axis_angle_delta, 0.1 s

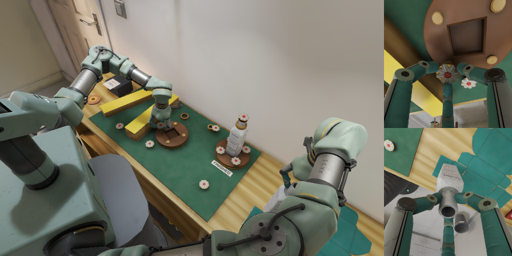R 602 -284 317, 0 0 -100, 30 -95 0, 23, tips 0 -19 146, 16 11 146, -17 11 146. L 439 325 90, -5 13 -99, 34 -93 -14, 37, tips 0 26 146, 23 -13 147, -23 -14 147. Base. Camera 179 -366 898, 36 55 -75, 86 -50 4

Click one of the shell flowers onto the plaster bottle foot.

right position: 0.0 0.0 0.2; gripper: 0.8; thumb: 0.2 1.9 -1.0; index: -2.5 -1.5 -1.6; middle: 2.4 -1.4 -1.5
left position: -0.1 0.3 -0.2; rotation: -0.92 -0.39 0.00 1.7; gripper: 2.2; thumb: 0.0 -0.4 -0.1; index: -0.8 0.4 -0.3; middle: 0.8 0.3 -0.2
base: 0.0 0.0 0.0
